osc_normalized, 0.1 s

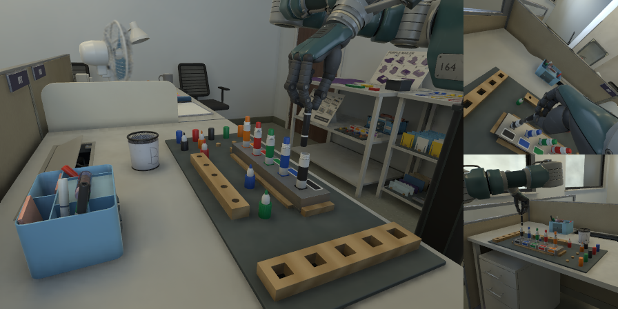R 504 -9 213, 1 0 -100, 100 0 1, 3, tips 16 40 124, 22 59 123, 3 58 122, -10 40 66, -21 39 59. Base. Camera 840 393 304, -38 -85 -36, -92 40 3

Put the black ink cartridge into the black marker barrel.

[-0.001, 0.007, -0.010, 0.000, 0.000, 0.000, 1.00, 0.000, 0.000, 0.000, 0.000, 0.000, 0.000, 0.000, 0.000, 0.000, 0.000, 0.000, 0.000, 0.000, 0.000, 0.000, 0.000, 0.000, 0.000]
